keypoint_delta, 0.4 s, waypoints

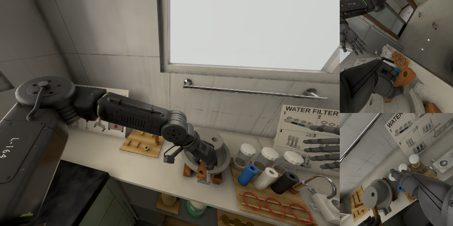R 354 226 192, -84 39 37, 53 75 40, 40, tips 58 73 72, 29 120 81, 5 132 82, -19 124 78, -41 102 71. L 117 381 224, 11 97 21, -93 2 38, 14, tips 12 -26 104, 19 -53 105, 5 -53 105, -8 -35 47, -18 -35 43. Base. Camera 545, 0 58 82, 100 0 0

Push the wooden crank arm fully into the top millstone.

R500500500i500502497m500500500r500500500l500502497 L513500532513500495488501505t501490497i500505499m500505498r500500500l500500500 B500500500
